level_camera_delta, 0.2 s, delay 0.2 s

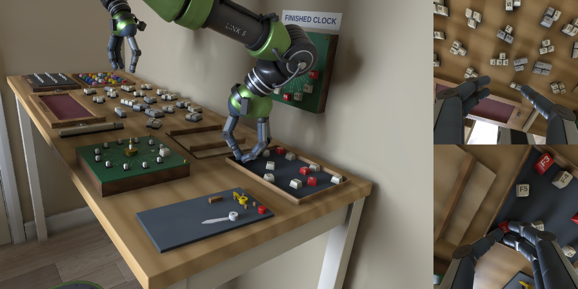R 79 285 672, 0 100 0, 94 0 -34, 2, tips 0 -12 145, 12 12 147, -12 3 144. L -267 174 1046, 1 100 0, 77 -1 -64, 50, tips 0 34 145, 12 -34 146, -12 -33 147. Base. Camera 1129, 2 37 93, 100 -6 0

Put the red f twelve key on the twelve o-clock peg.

R475470499505443487498t500506498i500490496m500500500 L500500500500500500499t500500500m500500500 B500500500
